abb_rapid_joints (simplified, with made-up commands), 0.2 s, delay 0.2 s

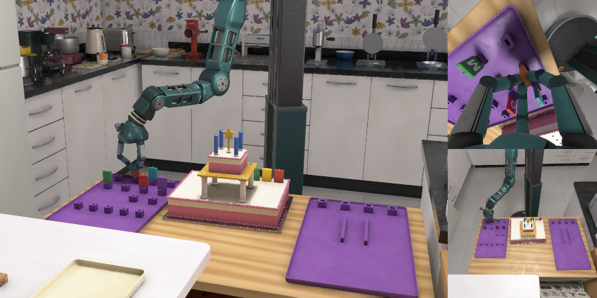R joints -36 10 83 -22 -59 -144, 436 218 63, 0 0 -100, -99 -11 0, 5, tips 0 -8 149, 14 8 152, -7 4 149. Torso joints 834. Base. Camera 347 1959 653, -11 -95 -29, -99 12 1
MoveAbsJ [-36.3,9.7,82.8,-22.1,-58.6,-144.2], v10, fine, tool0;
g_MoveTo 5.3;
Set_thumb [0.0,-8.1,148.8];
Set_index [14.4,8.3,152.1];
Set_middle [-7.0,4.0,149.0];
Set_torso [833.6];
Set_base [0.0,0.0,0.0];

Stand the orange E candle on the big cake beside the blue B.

MoveAbsJ [-37.9,8.9,94.1,-21.1,-68.9,-146.9], v300, fine, tool0;
g_MoveTo 0.0;
Set_thumb [0.0,0.4,144.2];
Set_index [-6.9,-4.1,139.3];
Set_middle [6.6,-4.0,139.5];
